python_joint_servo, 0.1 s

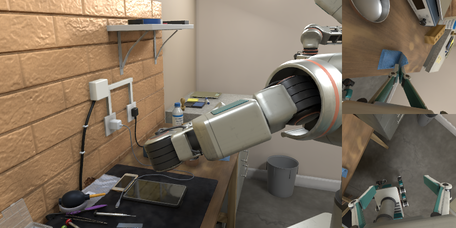R joints 125 46 -101 114 -105 111 -149, 486 -232 252, 0 0 -100, 0 -100 0, 144. L joints 53 59 -63 132 -156 67 111, 540 181 61, 54 -42 -73, 63 -37 68, 2. Torso joints 217. Camera -417 860 560, 87 -39 -29, -42 -91 -3
right.servo_j([2.186, 0.804, -1.755, 1.993, -1.833, 1.932, -2.607])
right.gripper.move(0.144)
left.servo_j([0.919, 1.035, -1.092, 2.304, -2.719, 1.167, 1.944])
left.gripper.move(0.002)
torso.move(0.217)

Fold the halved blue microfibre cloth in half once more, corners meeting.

right.servo_j([2.185, 0.803, -1.757, 1.993, -1.834, 1.931, -2.607])
left.servo_j([0.759, 1.095, -1.039, 2.341, -2.828, 0.990, 2.053])
left.gripper.move(0.000)
